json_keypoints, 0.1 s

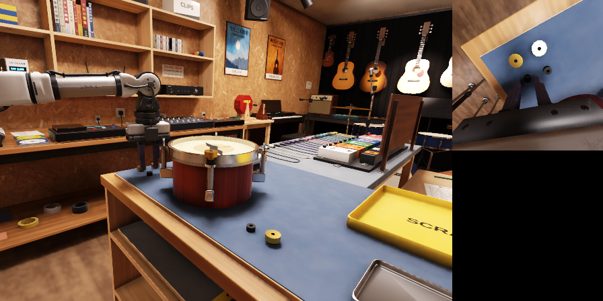R 811 257 47, 1 0 -100, 97 -23 1, 27. Base. Camera 481 -368 263, 70 67 -24, 70 -71 5
{"arm": {"points": [809.9, 257.1, 166.8, 788.1, 262.4, 46.6, 833.6, 251.6, 47.0]}, "base": [0.0, 0.0, 0.000]}

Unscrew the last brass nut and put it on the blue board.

{"arm": {"points": [809.5, 248.3, 203.8, 786.4, 257.6, 83.6, 834.4, 238.3, 84.0]}, "base": [0.0, 0.1, 0.000]}
